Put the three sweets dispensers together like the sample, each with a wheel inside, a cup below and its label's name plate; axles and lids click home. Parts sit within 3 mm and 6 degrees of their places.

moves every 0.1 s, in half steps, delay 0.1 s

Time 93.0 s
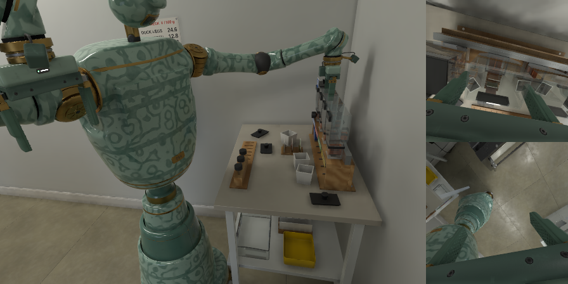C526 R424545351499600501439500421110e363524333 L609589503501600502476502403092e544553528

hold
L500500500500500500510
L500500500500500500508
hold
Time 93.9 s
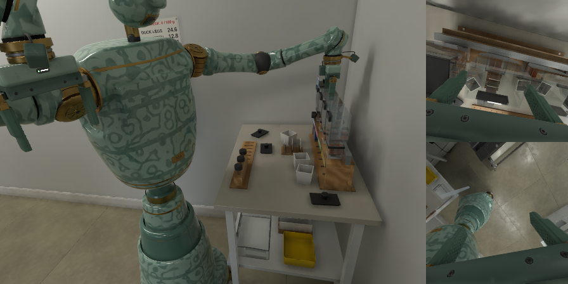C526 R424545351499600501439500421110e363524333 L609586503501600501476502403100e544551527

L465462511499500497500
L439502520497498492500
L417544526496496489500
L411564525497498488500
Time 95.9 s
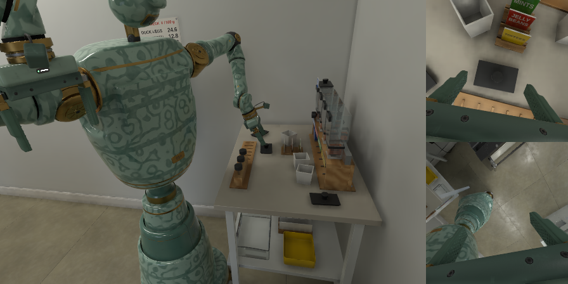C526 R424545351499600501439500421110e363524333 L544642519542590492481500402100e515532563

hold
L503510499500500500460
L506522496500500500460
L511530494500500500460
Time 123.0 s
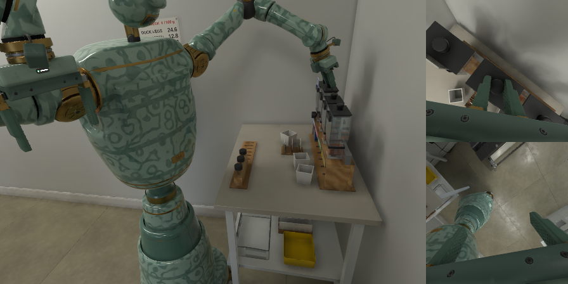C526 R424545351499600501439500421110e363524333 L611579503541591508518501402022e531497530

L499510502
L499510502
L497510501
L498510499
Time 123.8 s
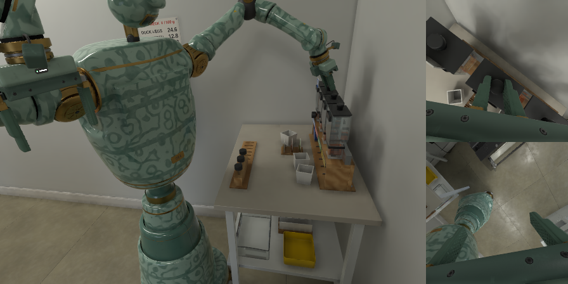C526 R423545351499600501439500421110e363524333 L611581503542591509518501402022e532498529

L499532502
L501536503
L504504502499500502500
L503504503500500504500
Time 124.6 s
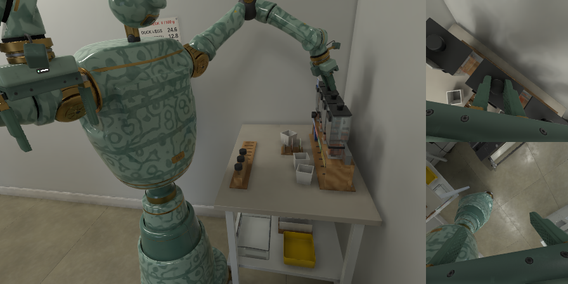C526 R423545351499600501439500421110e363524333 L611581503542590508518501402022e532498530

L497502501498500504500
L497500501
hold
hold
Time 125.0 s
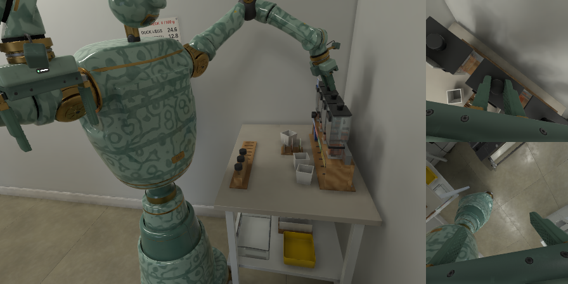C526 R424545351499600501439500421110e363524333 L611582503541591508518500402022e532499530

hold
L498500499500500500540
L498500499500500500540
L500500500500500500529
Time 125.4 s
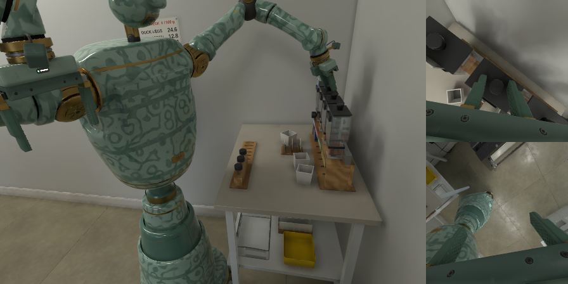C526 R424545351499600501439500421110e363524333 L611582503541591508518500402062e532498530

hold
L496488500
L486470498
L465468500500502500500
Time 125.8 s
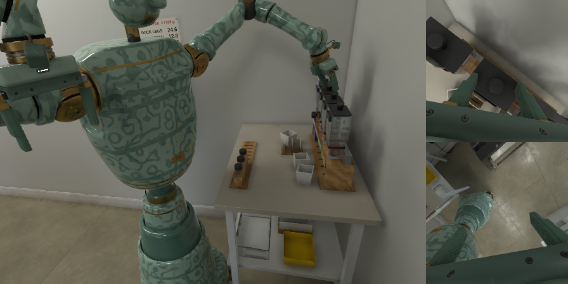C526 R424545351499600501439500421110e363524333 L610579503541591508518500402066e531497531

L438488504500506500500
L422522510502512501500
L419556516502516501500
L423580517499518502500
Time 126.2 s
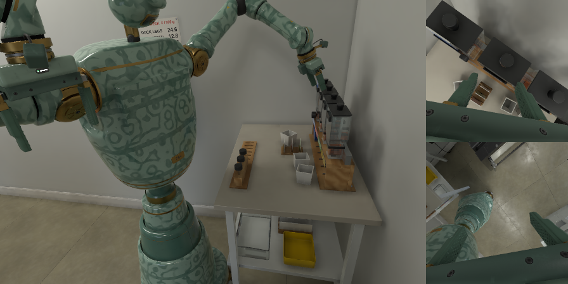C526 R423545351499600501439500421110e363524333 L594583505541591505510501401066e523493538

L426590516499520502500
L428592515500522500500
L430592516500524500500
L429594518500524500500
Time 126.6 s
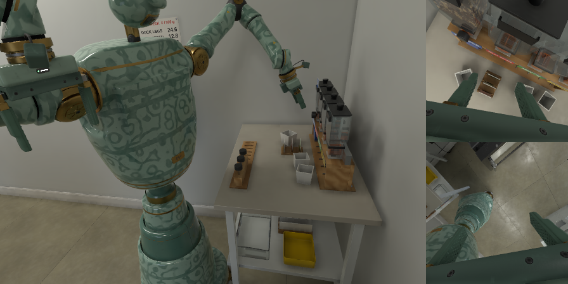C526 R424545351499600501439500421110e363524333 L578603508541591498493500400066e521501546

L432594517501522498500
L438598513501518498500
L447602512501516498500
L464590508501512498500
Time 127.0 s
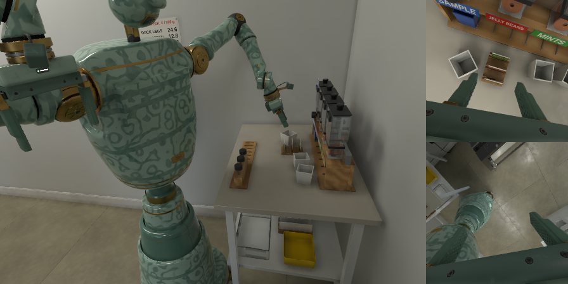C526 R424545351499600501439500421110e363524333 L565624511541591491479500402066e521518556

L485570504501508498500
L497544501
L500518500
hold
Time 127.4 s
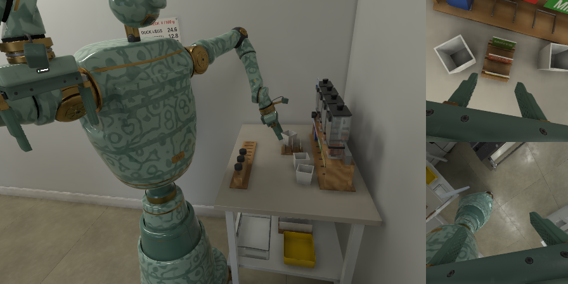C526 R424545351499600501439500421110e363524333 L563635511541591490476500403066e523528557

hold
hold
hold
L504512500
L510524498500502500500
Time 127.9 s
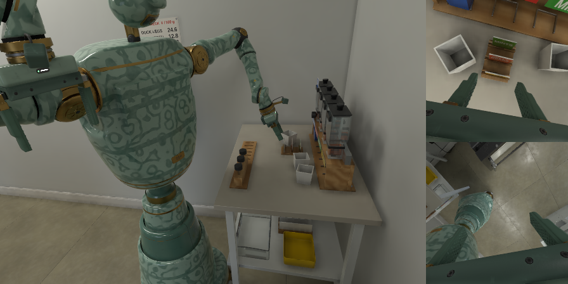C526 R424545351499600501439500421110e363524333 L563636511541591490476501403066e523529557

L514530497
L515532496
L512528497
L510520498
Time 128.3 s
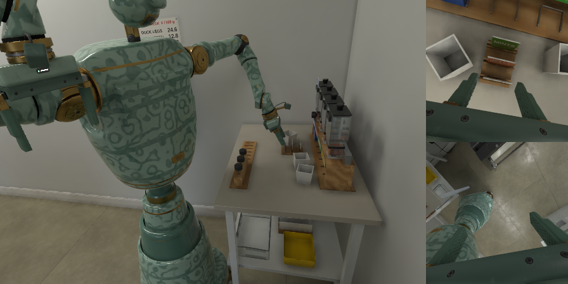C526 R424545351499600501439500421110e363524333 L566643511541591490475501403066e524537557

L505510498
hold
hold
L500500500500500500480
hold
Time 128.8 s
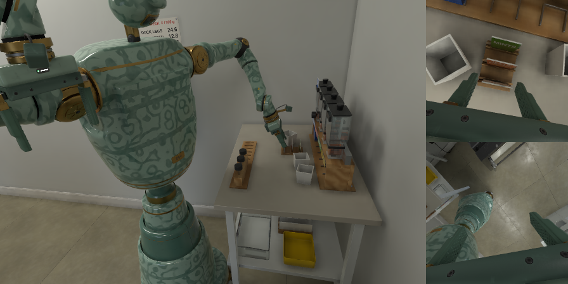C526 R424545351499600501439500421110e363524333 L567644510541591490475501403066e524538557

hold
hold
L499494502
L499476502
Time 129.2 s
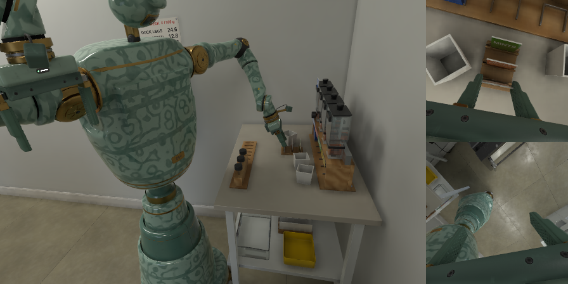C526 R424545351499600501439500421110e363524333 L567644511541591490475501403049e524538557

L501452498
L502424490
L505404478
L513400455
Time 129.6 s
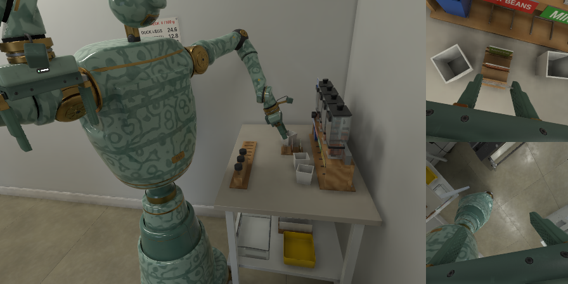C526 R424545351499600501439500421110e363524333 L568628508541591490475501403049e523525557

L521404435
L524408423
L526414420
L520430432497500501500e517530492
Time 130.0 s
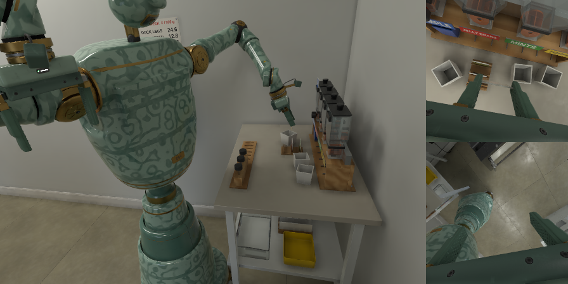C526 R424545351499600501439500421110e363524333 L573608493541591490475501403049e524523555

L516448448
L514458456e512588503
L514458458e509658495
L516450452e519672467
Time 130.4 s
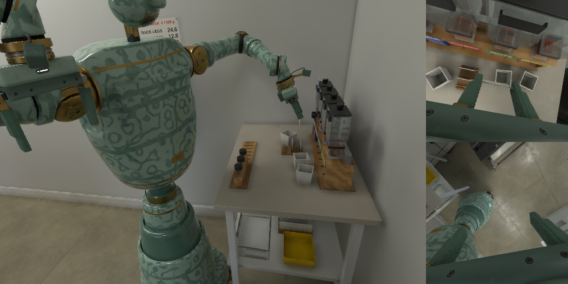C526 R424545351499600501439500421110e363524333 L576598482541591489475500403049e526542555

L518446447e535628434
L520438432
L523426421
L525420415
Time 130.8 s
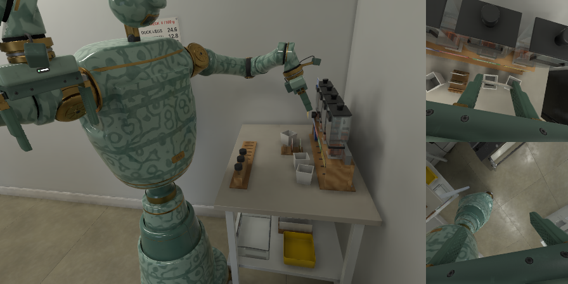C526 R424545351499600501439500421110e363524333 L580584468541591490476500403049e536561538

L529424412
L529438417
L524476439
L517506466e507518459
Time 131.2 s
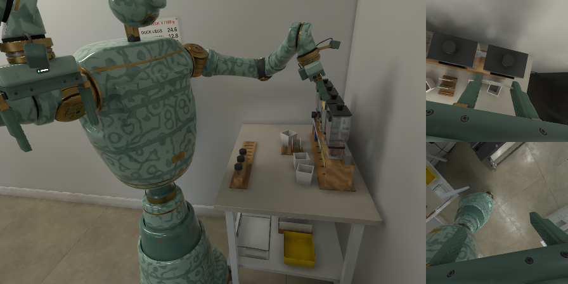C526 R424545351499600501439500421110e363524333 L586573451541591490476500403049e546558517

L508510486
hold
hold
L499500502
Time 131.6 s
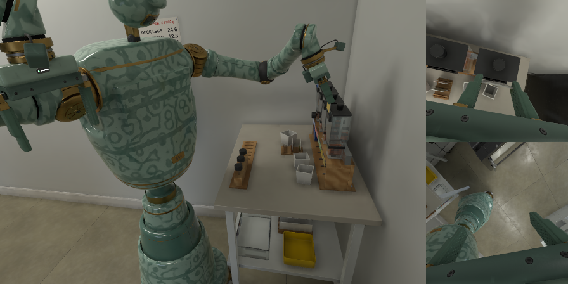C526 R424545351499600501439500421110e363524333 L587574449541590490476500403049e546560515

hold
L501500503
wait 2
L499498502
L501502503
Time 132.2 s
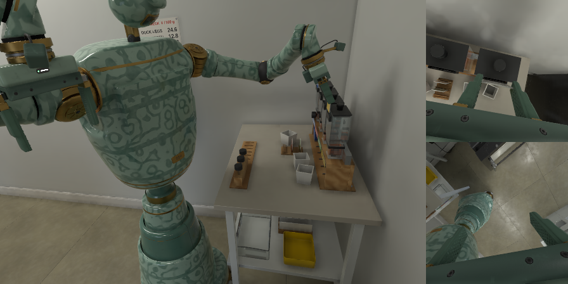C526 R424545351499600501439500421110e363524333 L587575450541590490476500403049e546561515

L504506502
L504508500501500498500
L504510500
L503510499
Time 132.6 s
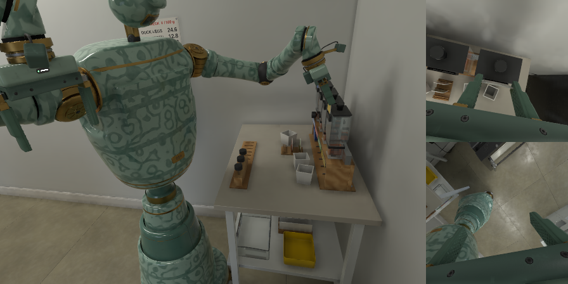C526 R424545351499600501439500421110e363524333 L588576450542590490476501403049e546562515

L500510500
L500510500
L498512499
L500500500500500500500
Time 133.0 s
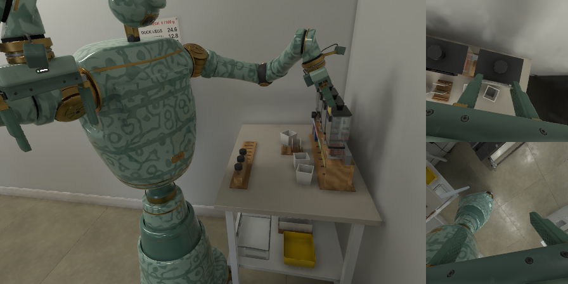C526 R423545351499600501439500421110e363524333 L588578450543590490476501403049e545563515

hold
hold
hold
hold
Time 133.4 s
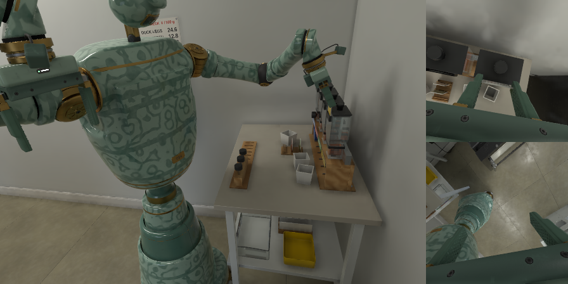C526 R424545351499600501439500421110e363524333 L589578450542590490476501403049e545563515

hold
L495488502
L492478503
L495480502
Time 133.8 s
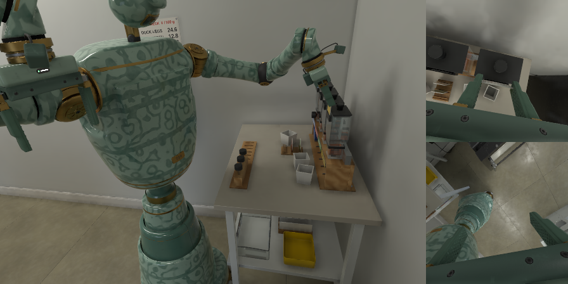C526 R424545351499600501439500421110e363524333 L588575450543590490476501403049e546561515

hold
hold
hold
hold
L498500499
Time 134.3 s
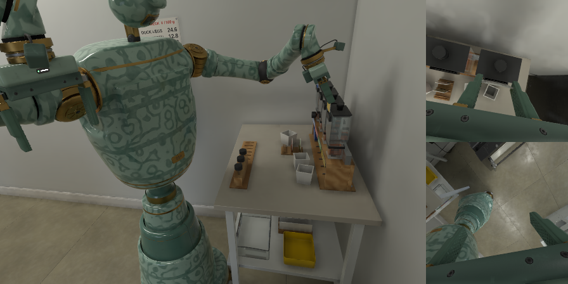C526 R424545351499600501439500421110e363524333 L588574450542590490476501403049e546560515

L496500498
hold
L500498500
hold
hold
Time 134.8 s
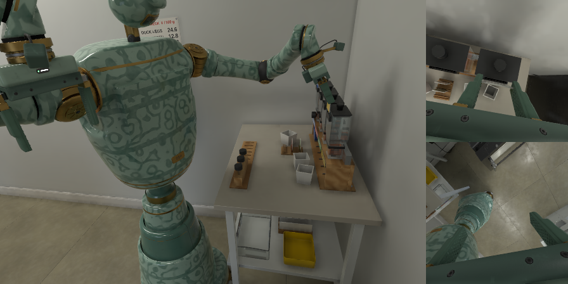C526 R424545351499600501439500421110e363524333 L588574450542590490476501403049e546560515

hold
L500504500
L503508499499500502500
L505510498
L504510500498500499500
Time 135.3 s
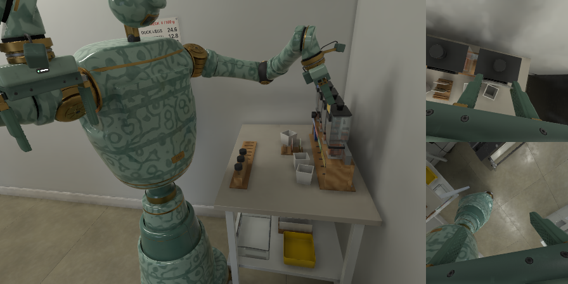C526 R424545351499600501439500421110e363524333 L588576449542590490476500403049e546561515

L500510500
L500510500
L500510500
L500510500
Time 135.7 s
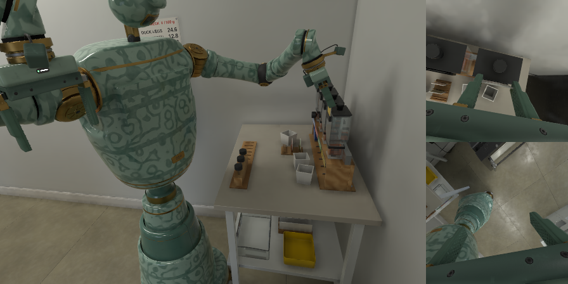C526 R424545351499600501439500421110e363524333 L588578449542590489476500403049e545563515

L499510502
L497510501
L497510501
L500508500
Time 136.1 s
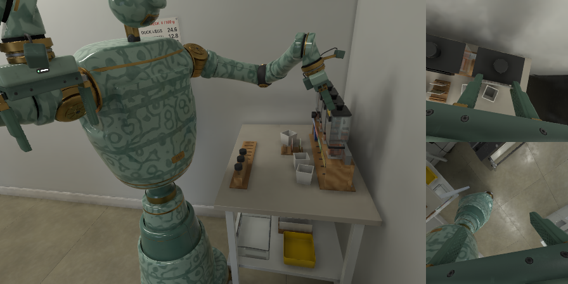C526 R424545351499600501439500421110e363524333 L588581449542590489476500403049e545564516

L500504500
hold
hold
L499498502500500500517
hold
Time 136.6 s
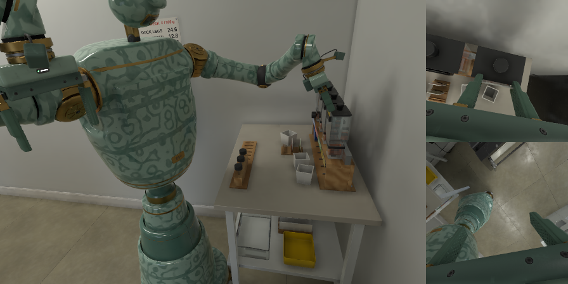C526 R424545351499600501439500421110e363524333 L588581449542590489476500403049e544565516

hold
L498500499
L498496499
L490482502
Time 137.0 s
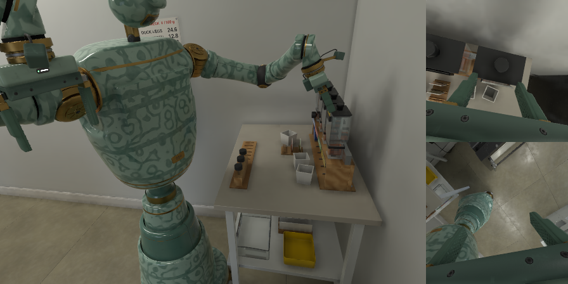C526 R424545351499600501439500421110e363524333 L588581449542590489476500403066e545565516

L481468509e505482504
L472472529
L467492551
L469528574
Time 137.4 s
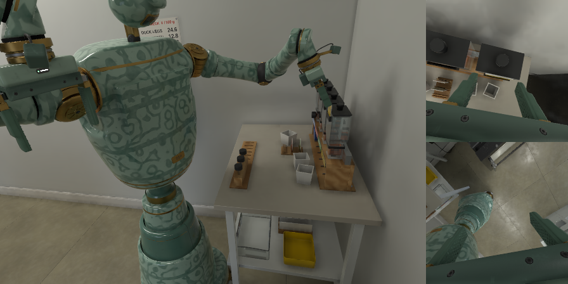C526 R424545351499600501439500421110e363524333 L584576453543590489476500403066e544561523

L473560584
L476578586501498503500
L479580585
L482578584e441412603
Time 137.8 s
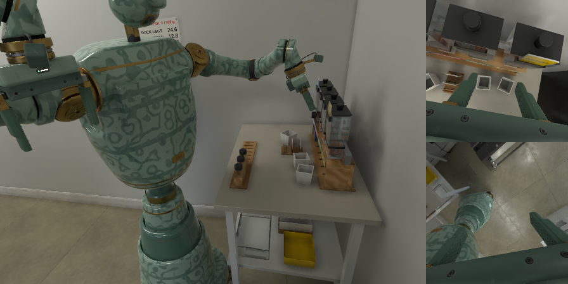C526 R424545351499600501439500421110e363524333 L578590471542590490476500403066e531558546

L482574577
L479574574e475324533
L479578576e482364507
L480582583499500502500
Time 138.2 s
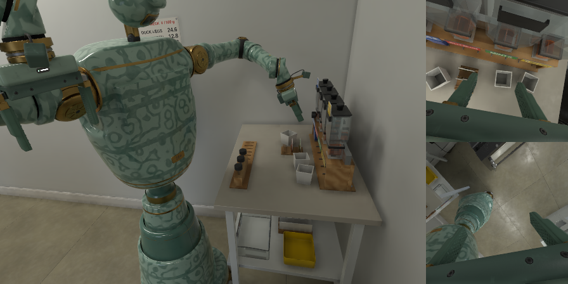C526 R424545351499600501439500421110e363525333 L574606488542590490476501403066e525527555

L482584584
L487586575
L492586564
L499572543
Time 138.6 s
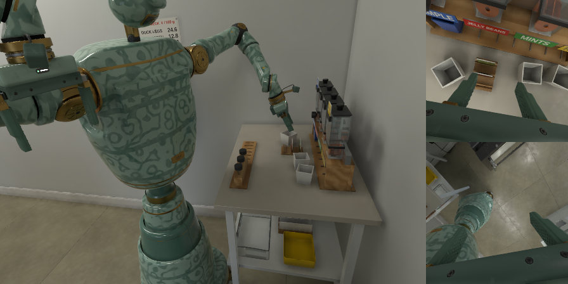C526 R424545351499600501439500421110e364525333 L571625505541591489475500403066e523526556

L506554522
L505530509
hold
L500500500
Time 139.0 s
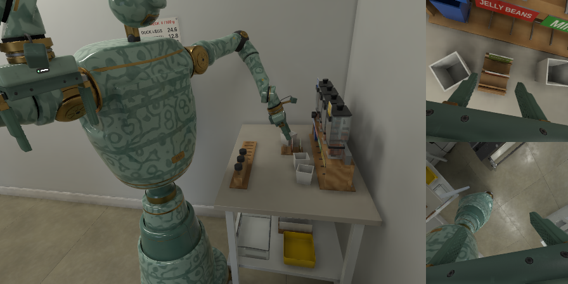C526 R424545351499600501439500421110e364525333 L571635510541591489475500403066e524531557

hold
hold
hold
hold
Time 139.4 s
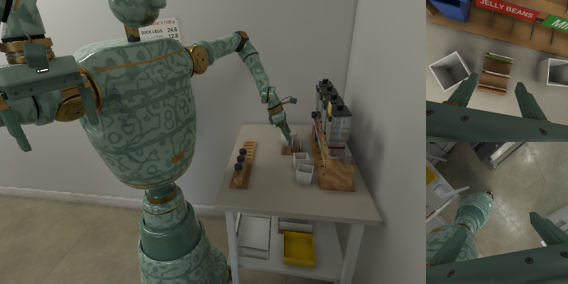C526 R424545351499600501439500421110e364525333 L571635510541591490475500403066e524531557

hold
hold
hold
hold
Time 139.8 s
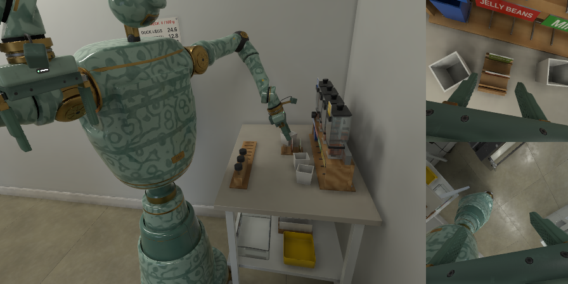C526 R424545351499600501439500421110e364525333 L571635509541591490475500403066e524531557

hold
hold
L505510498
L510522498501502498500
